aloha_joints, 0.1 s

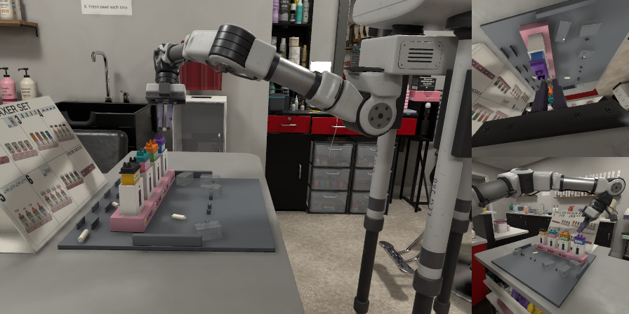R joints -10 114 102 77 78 112 29, 762 -166 190, -1 52 -86, -100 0 1, 11. Torso joints 580. Base. Camera 589 871 379, -3 -96 -26, -100 3 2
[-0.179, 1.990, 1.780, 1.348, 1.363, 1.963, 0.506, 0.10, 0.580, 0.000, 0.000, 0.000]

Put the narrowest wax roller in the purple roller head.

[-0.169, 1.981, 1.794, 1.312, 1.409, 1.941, 0.589, 0.00, 0.580, 0.000, 0.000, 0.000]
